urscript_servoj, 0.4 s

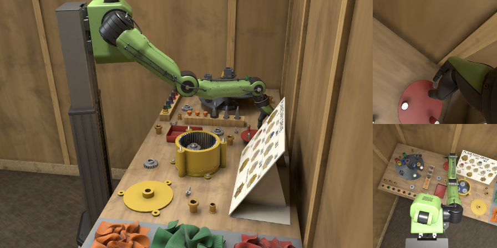R joints 44 4 47 -69 11, 666 -207 60, -24 7 -97, 94 -22 -25, 15, tips 15 26 124, 15 68 126, 7 43 74, -10 40 66. Torso joints 759. Base. Camera 168 -1558 782, 10 89 -44, 99 -12 -2
servoj([0.7672, 0.0785, 0.8196, -1.1958, 0.1941])
rq_move(215)
set_thumb([0.015, 0.026, 0.124])
set_index([0.015, 0.068, 0.126])
set_middle([0.007, 0.043, 0.074])
set_ring([-0.010, 0.040, 0.066])
set_torso([0.759])
set_base([0.000, 0.000, 0.0000])

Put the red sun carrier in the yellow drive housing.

servoj([0.7615, 0.0821, 0.8288, -1.2007, 0.2266])
set_ring([-0.010, 0.040, 0.065])
set_base([0.000, 0.000, -0.0001])
